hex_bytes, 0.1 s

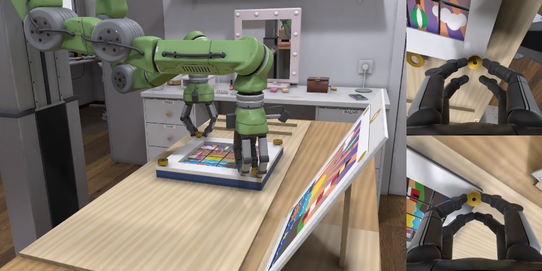R 97 342 853, 0 100 0, 18 0 -98, 19, tips 19 -17 146, 18 18 146, -18 5 141, -18 -5 142. L -19 341 1189, 0 100 0, -99 0 15, 23, tips 18 20 147, 18 -19 147, -18 -18 146, -18 17 147. Base. Camera 400, -1 29 96, 100 3 0

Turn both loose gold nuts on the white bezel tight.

800800800800800800F6E800800800800800800800800800800800800800800800800800800F1A7FF7887EA8008937D080085E7CD8007937CD800800800
